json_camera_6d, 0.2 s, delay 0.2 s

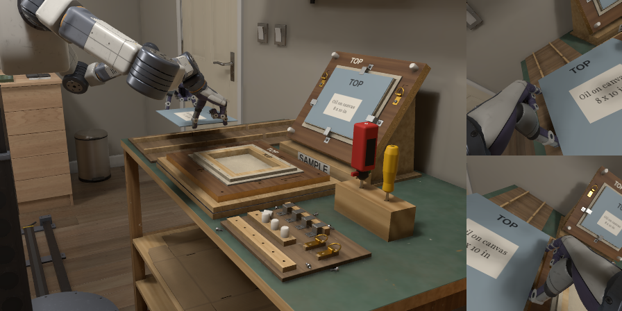R -70 -103 1556, -7 89 45, 90 -14 42, 64, tips 16 -9 122, 16 97 126, 7 43 75, -10 40 66, -21 39 60. L -187 -175 1782, 8 99 15, -90 14 -42, 69, tips 13 10 122, 15 -105 124, 7 -43 75, -10 -40 66, -22 -39 60. Base. Camera 493, 0 -95 -30
{"right": {"position": [-0.070, -0.103, 1.556], "rotation": [-0.436, -0.429, 0.791, 0.898, -0.141, 0.418], "gripper": 0.064, "thumb": [0.016, -0.009, 0.122], "index": [0.016, 0.097, 0.126], "middle": [0.007, 0.043, 0.075], "ring": [-0.010, 0.040, 0.066], "little": [-0.021, 0.039, 0.060]}, "left": {"position": [-0.187, -0.175, 1.782], "rotation": [0.437, 0.102, -0.894, -0.896, 0.137, -0.423], "gripper": 0.069, "thumb": [0.013, 0.010, 0.122], "index": [0.015, -0.105, 0.124], "middle": [0.007, -0.043, 0.075], "ring": [-0.010, -0.040, 0.066], "little": [-0.022, -0.039, 0.060]}, "base": [0.000, 0.000, 0.000]}

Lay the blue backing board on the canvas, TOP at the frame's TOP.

{"right": {"position": [-0.071, -0.103, 1.558], "rotation": [-0.439, -0.433, 0.788, 0.896, -0.142, 0.421], "gripper": 0.062, "thumb": [0.019, -0.008, 0.122], "index": [0.018, 0.094, 0.126], "middle": [0.007, 0.043, 0.074], "ring": [-0.010, 0.040, 0.066], "little": [-0.021, 0.039, 0.059]}, "left": {"position": [-0.186, -0.174, 1.779], "rotation": [0.435, 0.100, -0.895, -0.897, 0.136, -0.421], "gripper": 0.067, "thumb": [0.019, 0.008, 0.122], "index": [0.018, -0.109, 0.122], "middle": [0.007, -0.043, 0.074], "ring": [-0.010, -0.040, 0.066], "little": [-0.021, -0.039, 0.060]}, "base": [0.000, -0.011, 0.000]}
